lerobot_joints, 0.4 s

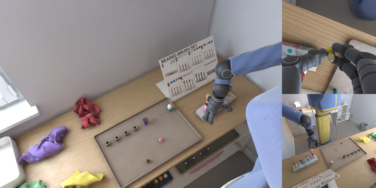R joints 85 78 -117 125 -63 -18 35, 462 -481 124, -1 1 -100, -13 99 2, 8, tips 0 -16 176, 15 15 178, -15 14 178. Torso joints 877. Base. Camera 133 215 1258, 50 -36 -79, -64 -77 -6
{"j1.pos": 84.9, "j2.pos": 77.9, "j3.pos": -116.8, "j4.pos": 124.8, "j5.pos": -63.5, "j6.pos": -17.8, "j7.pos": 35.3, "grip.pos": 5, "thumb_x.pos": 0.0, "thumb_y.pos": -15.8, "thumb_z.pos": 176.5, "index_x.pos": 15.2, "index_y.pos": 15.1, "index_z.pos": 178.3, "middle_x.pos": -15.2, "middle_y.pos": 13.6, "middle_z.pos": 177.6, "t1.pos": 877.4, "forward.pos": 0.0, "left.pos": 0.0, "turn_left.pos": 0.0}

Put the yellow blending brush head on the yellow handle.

{"j1.pos": 86.5, "j2.pos": 82.9, "j3.pos": -114.5, "j4.pos": 121.0, "j5.pos": -66.6, "j6.pos": -14.1, "j7.pos": 10.4, "grip.pos": 0, "thumb_x.pos": 0.0, "thumb_y.pos": -8.0, "thumb_z.pos": 173.5, "index_x.pos": 15.2, "index_y.pos": 8.2, "index_z.pos": 175.3, "middle_x.pos": -15.2, "middle_y.pos": 8.7, "middle_z.pos": 175.8, "t1.pos": 877.4, "forward.pos": 0.0, "left.pos": 0.0, "turn_left.pos": 0.0}
